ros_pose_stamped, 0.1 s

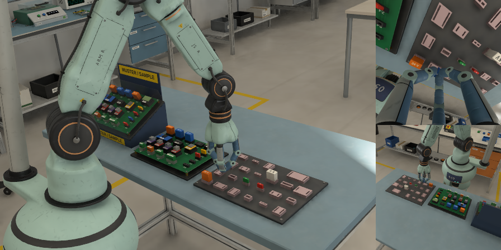R 325 -168 59, -2 -1 -100, 3 -100 1, 1, tips 0 -10 145, 5 5 144, -5 5 144. Base. Camera -528 -937 740, 62 66 -43, 69 -72 -9
pose: {position: {x: 0.3246, y: -0.1681, z: 0.0591}, orientation: {x: 1.000, y: 0.014, z: -0.009, w: 0.006}}
gripper: {position: 0.0010}
thumb: {thumb_x: 0.0000, thumb_y: -0.0103, thumb_z: 0.1455}
index: {index_x: 0.0051, index_y: 0.0054, index_z: 0.1438}
middle: {middle_x: -0.0055, middle_y: 0.0054, middle_z: 0.1436}
base: {forward: 0.0000, left: 0.0000, turn_left: 0.000}

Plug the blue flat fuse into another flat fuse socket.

pose: {position: {x: 0.3294, y: -0.1352, z: 0.0591}, orientation: {x: 0.981, y: 0.192, z: -0.012, w: -0.002}}
gripper: {position: 0.0135}
thumb: {thumb_x: 0.0000, thumb_y: 0.0098, thumb_z: 0.1337}
index: {index_x: -0.0157, index_y: -0.0091, index_z: 0.1258}
middle: {middle_x: 0.0148, middle_y: -0.0087, middle_z: 0.1272}
base: {forward: 0.0000, left: -0.0001, turn_left: 0.000}
